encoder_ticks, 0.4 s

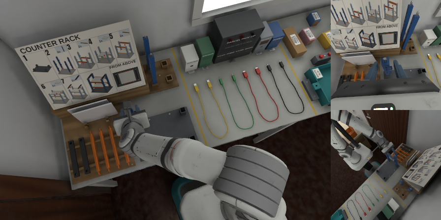R joints -43 17 126 94 -32 122, 514 270 1063, 71 -5 -70, -7 -100 1, 44. Torso joints 553. Camera 206 235 1894, 30 -10 -95, -35 -94 -1
1553,2247,3477,3121,1687,3438,44,553

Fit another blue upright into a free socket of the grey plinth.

1608,2203,3440,3168,1702,3320,44,553
